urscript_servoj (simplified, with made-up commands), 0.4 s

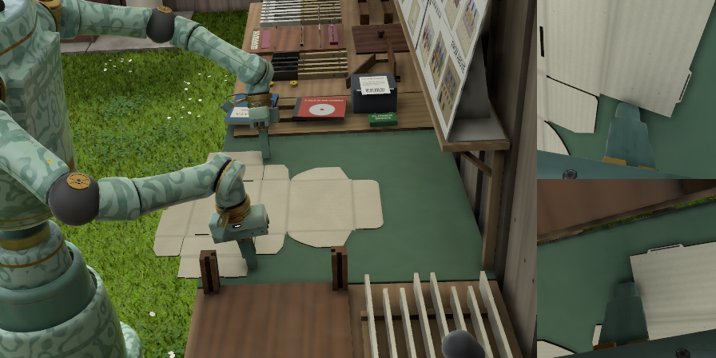R joints 70 38 -77 77 88 -86 -24, 583 -256 813, 18 0 -98, -98 2 -18, 0. L joints 79 34 -93 64 120 -67 39, 593 196 815, 8 -38 -92, 6 93 -38, 0. Torso joints 313. Base. Camera 731 -1510 1759, -7 86 -51, 100 4 -7
right: servoj([1.2274, 0.6581, -1.3499, 1.3449, 1.5334, -1.5034, -0.4120])
right: rq_move(255)
left: servoj([1.3854, 0.5925, -1.6189, 1.1107, 2.0866, -1.1670, 0.6722])
left: rq_move(255)
set_torso([0.313])
set_base([0.000, 0.000, 0.0000])

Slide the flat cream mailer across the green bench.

right: servoj([1.2579, 0.6433, -1.3673, 1.4390, 1.5628, -1.5861, -0.2790])
left: servoj([1.3652, 0.5947, -1.5662, 1.0647, 2.1736, -1.2029, 0.5937])
left: rq_move(254)
